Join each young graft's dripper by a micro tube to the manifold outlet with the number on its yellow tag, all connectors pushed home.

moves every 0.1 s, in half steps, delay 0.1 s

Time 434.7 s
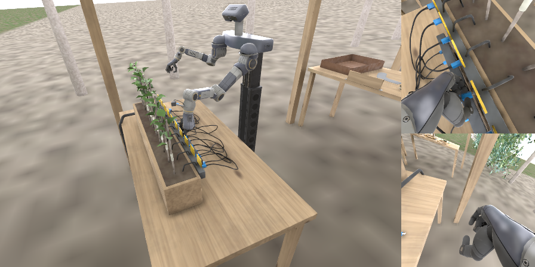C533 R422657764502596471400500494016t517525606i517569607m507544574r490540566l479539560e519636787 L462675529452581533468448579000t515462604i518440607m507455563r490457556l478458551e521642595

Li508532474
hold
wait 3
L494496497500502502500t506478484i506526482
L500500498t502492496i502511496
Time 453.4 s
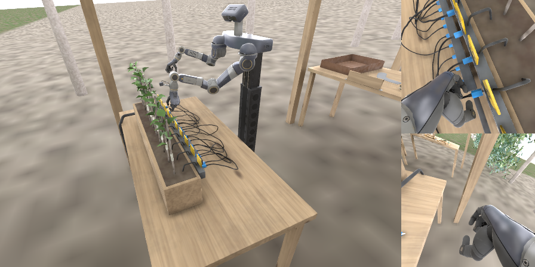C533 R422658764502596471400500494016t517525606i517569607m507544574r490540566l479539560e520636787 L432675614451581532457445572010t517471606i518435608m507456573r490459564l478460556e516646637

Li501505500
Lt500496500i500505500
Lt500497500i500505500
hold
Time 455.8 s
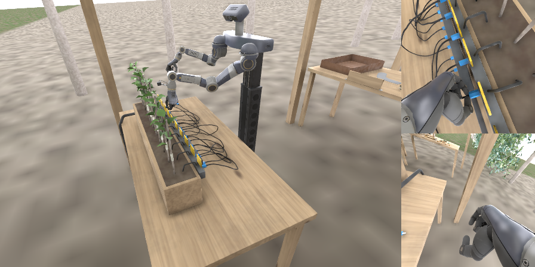C533 R423657764502596471400500494016t517525606i517569607m507544574r490540566l479539560e519636787 L429674613452581533456446572000t516460605i518442608m507456569r490459561l478460556e513641635

Lt502500500i501506498r500500501
Lt502499500m500500499r500500498l501499499
L482494490m500500498
L493496495t502503501i501502499m500500499r500500499l501500500
L504496499t501509501i499495499m500500502r500500502l500501502
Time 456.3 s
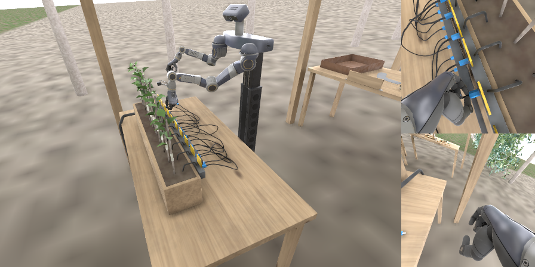C533 R422657764502596471400500494016t517525606i517569607m507544574r490540566l479539560e519636787 L429674613452581533457445572000t516460605i518442609m507456568r490459560l479459555e514642635

L515486497500502502500t501514502i499490499m499499504r500500504l500502503
L525470495500506502500t501514503i499489500m499500506
L541462500496512501500t500508501i499493500m500500502l500501502
L548460505491518502500t500502500i500498500m500500502r500500502l500500502
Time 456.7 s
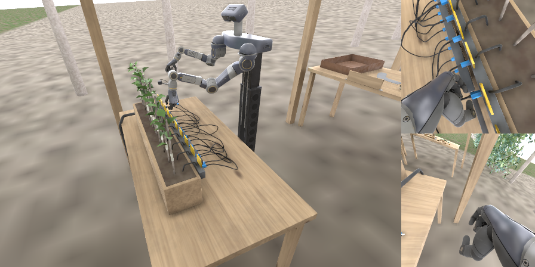C533 R421658764502596471400500494016t517525606i517569607m507544574r490540566l479539560e519636787 L433669612452581533461446574016t517475607i517431608m506456573r490459564l479462558e516645637

L548466515489526506500t500500499m500500501
L542474526489530506500
L533480539487532506500r500501501
L525484550487532506500
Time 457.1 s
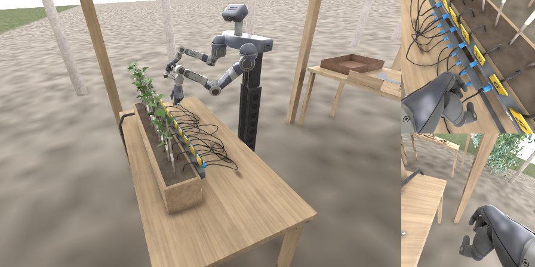C533 R422657764502596471400500494016t517525606i517569607m507544574r490540566l479539560e519636787 L442663617455582536478451584016t517475606i517431608m506456574r490459565l478461559e523652639

L514490562487532506500
L509492569486532508500
L506494573486532508500
L506496573487532506500
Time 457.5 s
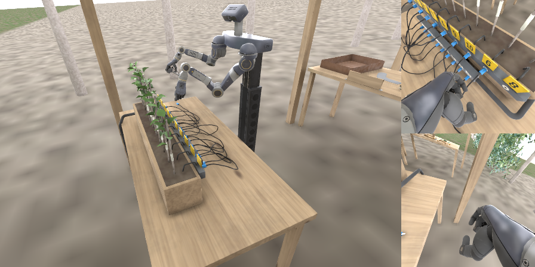C533 R422658764502596471400500494016t517525606i517569607m507544574r490540566l479539560e519636787 L445661633460584537505462592016t517475606i517431608m506456574r490460566l478461559e528656642

L504496572487532506500
L504496572486534508500
L506496573486534508500
L506494573486532508500
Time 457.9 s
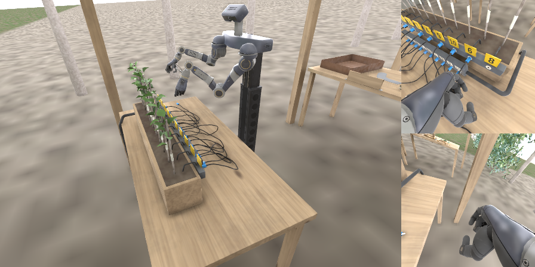C533 R422658764502596471400500494016t517525606i517569607m507544574r490540566l479539560e519636787 L445660648465586537527471592016t517475606i517431608m506456574r490460566l478461559e532658645

L506494573487532506500
L504496572487532506500
L504496574486532508500
L506494573486532508500
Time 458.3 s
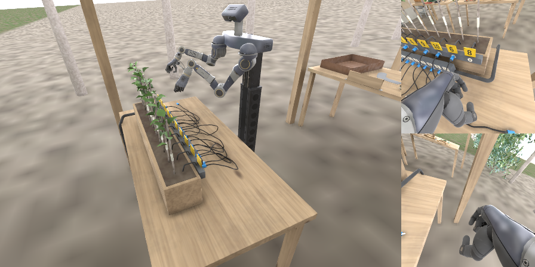C533 R422657764502596471400500494016t517525606i517569607m507544574r490540566l479539560e519636787 L446660664470589536550483585016t517475606i517431608m506456574r490460566l478461559e533659648

L506494573487532506500
L506494573487532506500
L505494570488532508500
L506496564489528506500
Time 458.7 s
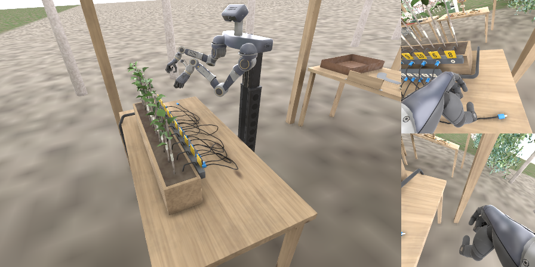C533 R422657764502596471400500494016t517525606i517569607m507544574r490540566l479539560e519636787 L447659682475591533572495569016t517475606i517431608m506456574r490460566l478461559e534658650

L505496548491522504500
L504496529495514503500
L504498513498506502500
L504498503500502502500
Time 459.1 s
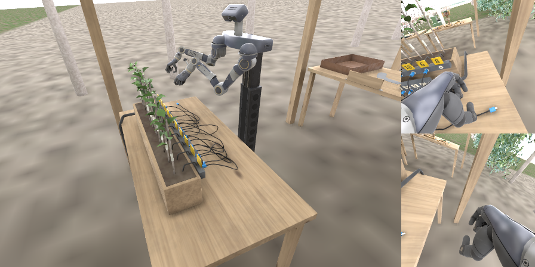C533 R422658764502596471400500494016t517525606i517569607m507544574r490540566l479539560e519636787 L447659690477592531579500561016t517475606i517431608m506456574r490460566l478461559e533657652

hold
hold
hold
B500499500
